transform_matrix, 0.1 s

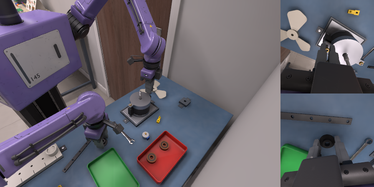R 395 -83 16, 0 0 -100, -23 97 0, 35. L 485 185 111, 0 0 -100, -6 -100 0, 9. Base. Camera 646 -289 544, -29 67 -68, 91 41 1
right matrix: -0.973 -0.229 0.002 0.395 -0.229 0.973 0.000 -0.083 -0.002 0.000 -1.000 0.016; gripper: 0.035
left matrix: 0.998 -0.055 -0.003 0.485 -0.055 -0.998 -0.004 0.185 -0.003 0.004 -1.000 0.111; gripper: 0.009
base: 0.000 0.000 0.000

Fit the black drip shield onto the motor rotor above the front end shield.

right matrix: -0.974 -0.228 0.003 0.395 -0.228 0.974 0.001 -0.083 -0.003 0.000 -1.000 0.016
left matrix: 0.815 0.579 -0.003 0.485 0.579 -0.815 -0.002 0.186 -0.004 0.000 -1.000 0.110; gripper: 0.000
